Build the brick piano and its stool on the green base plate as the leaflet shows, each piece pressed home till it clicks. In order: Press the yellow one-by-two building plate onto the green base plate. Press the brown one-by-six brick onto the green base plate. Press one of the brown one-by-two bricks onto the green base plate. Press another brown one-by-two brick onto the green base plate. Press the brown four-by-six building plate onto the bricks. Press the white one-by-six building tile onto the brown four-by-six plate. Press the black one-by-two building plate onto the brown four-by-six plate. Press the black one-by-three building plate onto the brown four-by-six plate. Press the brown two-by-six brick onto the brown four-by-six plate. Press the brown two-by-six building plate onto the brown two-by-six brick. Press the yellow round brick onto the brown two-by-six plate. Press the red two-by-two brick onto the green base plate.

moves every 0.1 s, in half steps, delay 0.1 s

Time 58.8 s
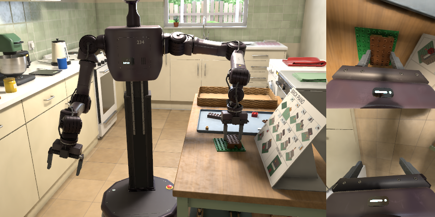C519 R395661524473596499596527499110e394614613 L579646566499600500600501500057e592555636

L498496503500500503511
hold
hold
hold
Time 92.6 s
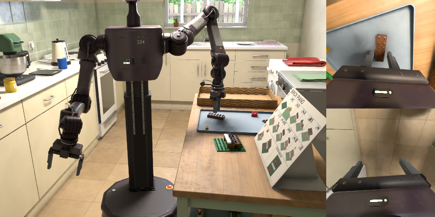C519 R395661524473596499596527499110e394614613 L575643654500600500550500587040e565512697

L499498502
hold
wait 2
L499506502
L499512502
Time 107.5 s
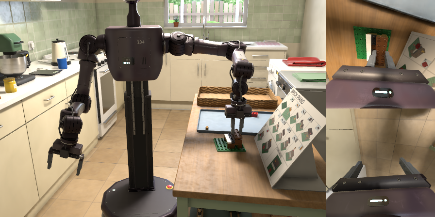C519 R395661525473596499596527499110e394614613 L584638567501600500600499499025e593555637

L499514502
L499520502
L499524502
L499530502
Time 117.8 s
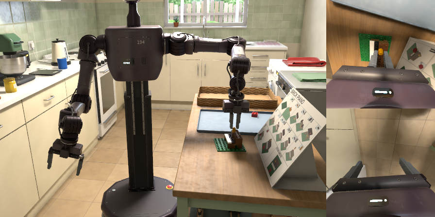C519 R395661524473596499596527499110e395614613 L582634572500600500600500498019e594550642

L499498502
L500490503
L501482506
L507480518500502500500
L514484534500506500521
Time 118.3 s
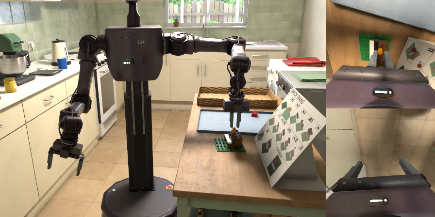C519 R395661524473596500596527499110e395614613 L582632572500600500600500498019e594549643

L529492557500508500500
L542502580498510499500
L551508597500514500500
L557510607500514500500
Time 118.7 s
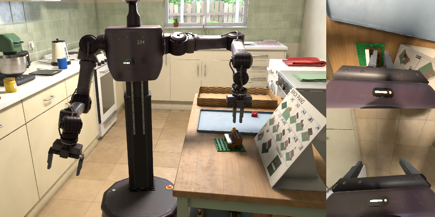C519 R395661524473596500596527499110e395614613 L589631584500600500600500493019e594543655

L559510611500514500500e476454585
L561510612500516500500e471458574
L559512611500516500500e470462563
L559512613500514500500
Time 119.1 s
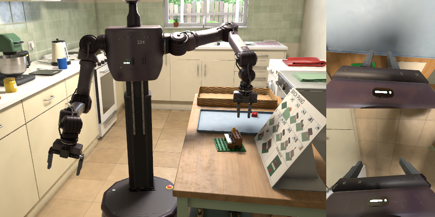C519 R395661525473596499596527499110e395615613 L602634608500600500598500481040e588532673

L561512612500514500500
L561512612500516500500
L560512609498516499500
L559512608498514499500
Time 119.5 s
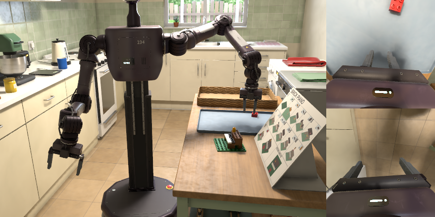C519 R395661525473596499596527499110e395614613 L616637633499600500595501470040e582524683

L551512597500514500500e491496511
L544512581501512498500
L530512556501508498500
L516510535
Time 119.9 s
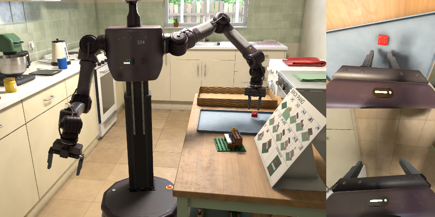C519 R395661525473596499596527499110e395615613 L628640654500600500591500460040e580522686

L507508518500502500500
L501504506
hold
hold
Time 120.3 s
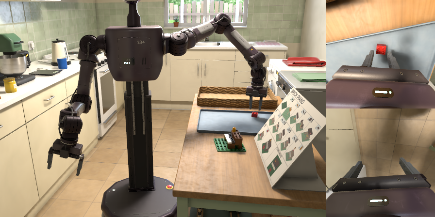C519 R395661524473596499596527499110e395615613 L631642658500600500590500457040e580523685

L499506502
L500512503
L500518503
L500520500500502500500
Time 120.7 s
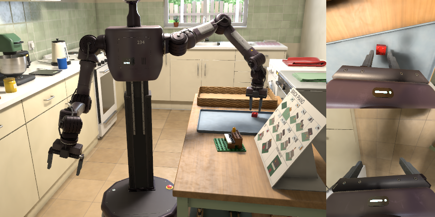C519 R395661524473596499596527499110e395615613 L631644658500600500591500458040e581524684

L498516499
L498508503498500499461
L498502503
hold
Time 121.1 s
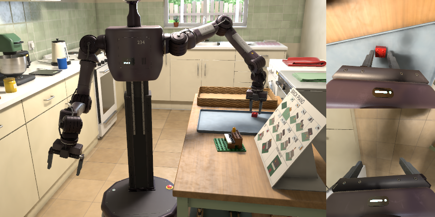C519 R395661524473596500596527499110e395615613 L631648658500600500590500457040e582526684

hold
hold
hold
hold
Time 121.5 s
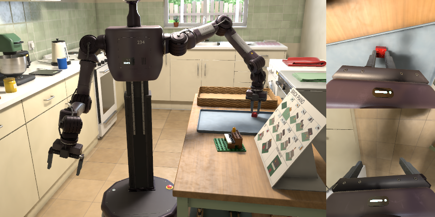C519 R395661525473596499596527499110e395615613 L631648658500600500590500457025e582526684

hold
hold
Le507492485
Le509480472
Le511476463
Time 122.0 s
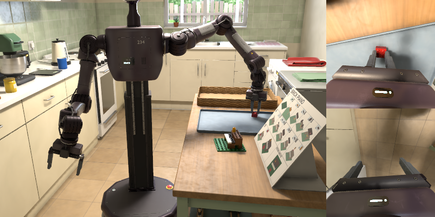C519 R395661525473596499596527499110e395614613 L631648658500600500590500457025e582525683

Le510480464
Le508482466
Le508484466
Le508486463
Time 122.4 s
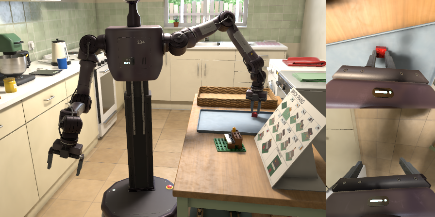C519 R395661524473596499596527499110e395614613 L631648658500600500590500457025e584519675

Le508488463
Le508490463
Le506490462
Le506492462
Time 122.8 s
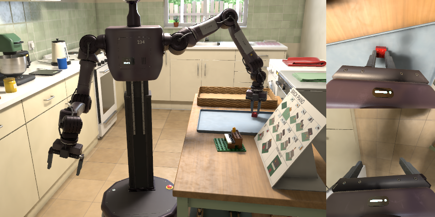C519 R395661524473596499596527499110e395614613 L631648658500600500590500457025e585516667

Le505494464
L499490502
L499478502
L497460498
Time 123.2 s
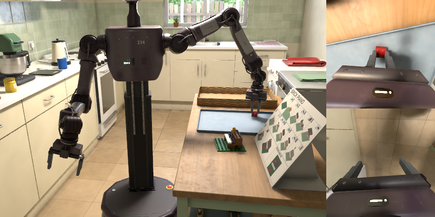C519 R395661524473596499596527499110e395615613 L631647658500600500590500457025e586514661

L492448494
L479452479500496500500e479460491
L466466456500494500500
L450476434502492501500
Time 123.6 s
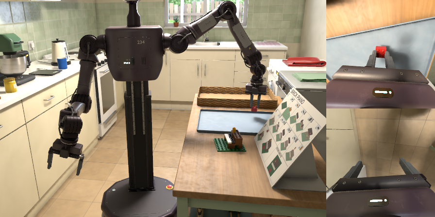C519 R395661525473596499596527499110e395614613 L628637654500600500591500459025e582506661

L437482414500488500500
L427484404500486500500
L421484399500486500500
L421482396500486500500
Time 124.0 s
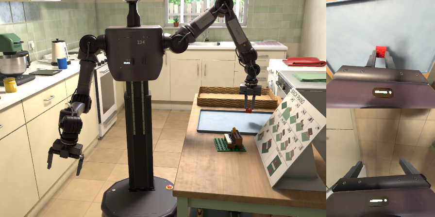C519 R395661524473596499596527499110e395614613 L614633635500600500595500467025e578500659

L422484395499486502500
L420484394499486502500
L421484396500486500500
L421484396500486500500e527532465
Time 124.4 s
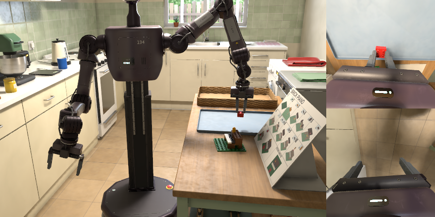C519 R395661524473596499596527499110e395614613 L597630611500600500598500478025e579501658

L421484396500486500500e529538452
L424484399500486500500e528542443
L427486404499488502500e524544435
L432492411499488502500e517542428
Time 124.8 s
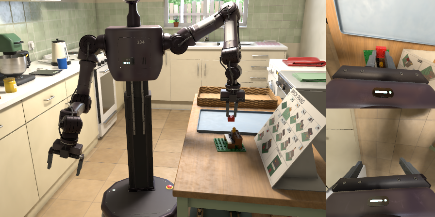C519 R395661524473596499596527499110e395614613 L580627588500600501599500489025e585509648

L440504417497488500500e500526414
L444518425497490500500e483506404
L452536441497494500500
L465552460499496502500
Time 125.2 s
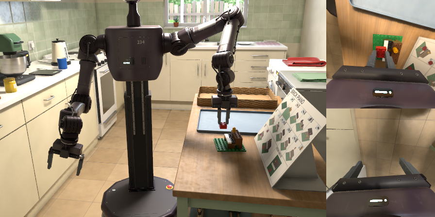C519 R395661524473596499596527499110e395614613 L567630571500600501600500497025e585514630

L481556478e480516437
L493552492497500500500e484516452
L497540500
L498526503
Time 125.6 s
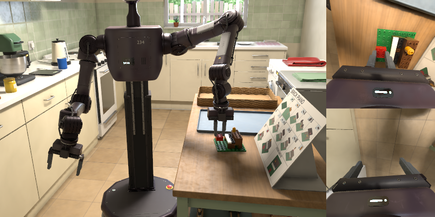C519 R395661524473596499596527499110e395615613 L564642566500600501600500499025e581517617

L499512502
hold
hold
hold
hold
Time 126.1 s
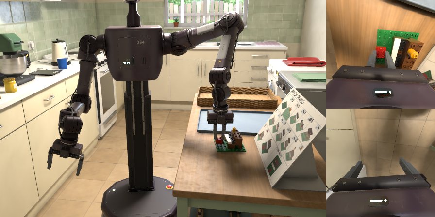C519 R395661524473596499596527499110e395614613 L564645566500600500600500499025e581519615

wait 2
L499500502
L500502503
L500504503
L499506502
L499508502
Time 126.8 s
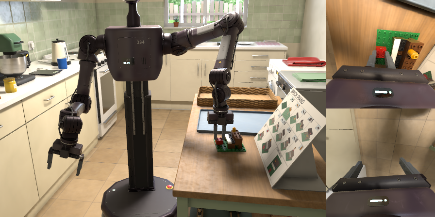C519 R395661524473596499596527499110e395614613 L564646567500600500600500499025e581520614

L498508503
L498510503
L498514503
L499518502
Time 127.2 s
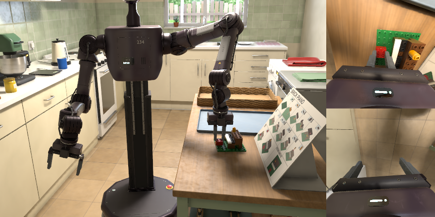C519 R395661525473596499596527499110e395614613 L564647566500600500600500499025e581521614

L499518502
hold
hold
L498516503
L498512503
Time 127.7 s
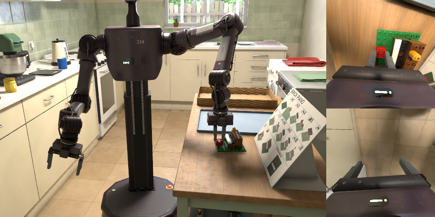C519 R395661525473596499596527499110e395614613 L564647566500600500600500499025e581521613

L498508503
L498506503
L498502503
L499500502
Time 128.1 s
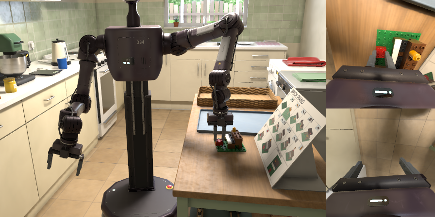C519 R395661524473596499596527499110e395614613 L564647566500600500600500499025e581521613

L499498502
L498496503500502500511
hold
L499496502500500500500
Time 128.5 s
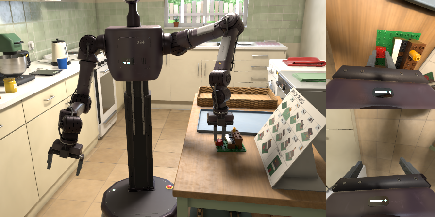C519 R395661524473596500596527499110e395615613 L564647566500600500600500498025e581521613

L499498502
L499496502
L499488502
L498474503
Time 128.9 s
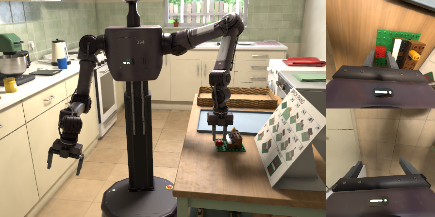C519 R395661524473596499596527499110e395614613 L564647566500600500600500498036e581521614

L496454505
L497438508500500500540
L492430517500500500540
L486428525500500500540
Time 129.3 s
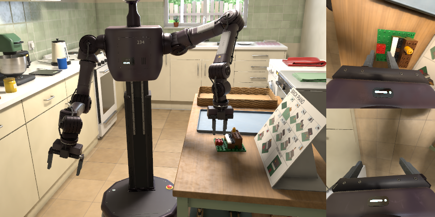C519 R395661524473596499596527499110e395614613 L563638567500600500600500498036e582516619

L480434535500500500540e500470543
L477442540501500498540e498474542
L477454540501500498540e501484538
L479468537502500501540e501490531
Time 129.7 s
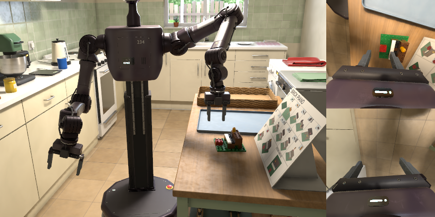C519 R395661525473596499596527499110e395614613 L560623574500600499600500498063e583510631

L487480527502500501533e501494518
L492488517
hold
L498498503
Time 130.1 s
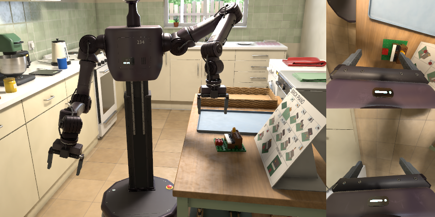C519 R395661525473596499596527499110e395614613 L557618579500600500600500498110e584509637

hold
hold
hold
hold
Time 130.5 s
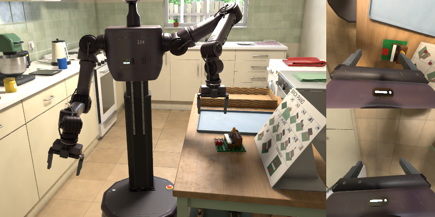C519 R395661524473596499596527499110e395614613 L557618580500600500600500498110e584509637

hold
hold
hold
hold
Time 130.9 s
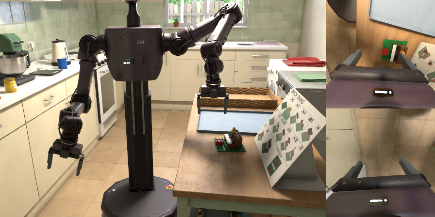C519 R395661524473596499596527499110e395614613 L557618580500600500600500498110e584509637

done
